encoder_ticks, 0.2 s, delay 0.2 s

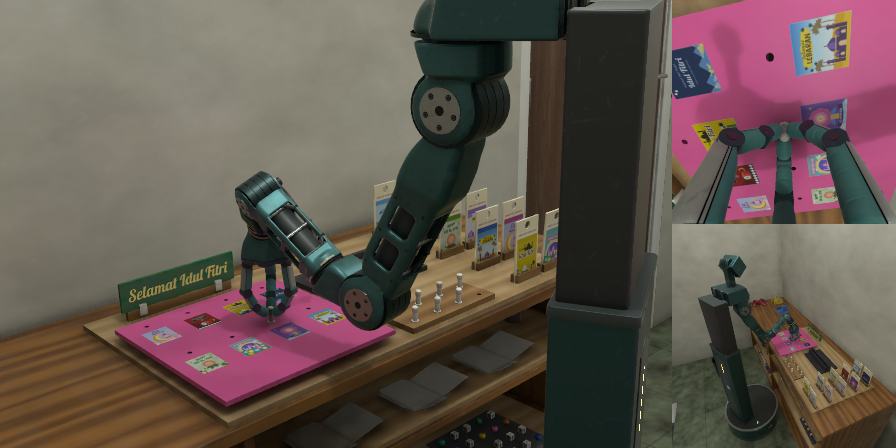R joints 13 20 107 -30 -99 -140, 477 -148 65, -1 1 -100, -42 91 1, 7, tips 0 -11 151, 11 6 151, -11 6 151. Torso joints 643. Base. Camera -239 1091 676, 40 -86 -30, -91 -41 -4
2197,2274,3264,1702,924,453,7,0,-11,151,11,6,151,-11,6,151,643,0,0,2048

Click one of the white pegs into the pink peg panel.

2199,2277,3279,1701,908,442,13,0,-14,150,14,8,150,-14,8,150,643,0,0,2048
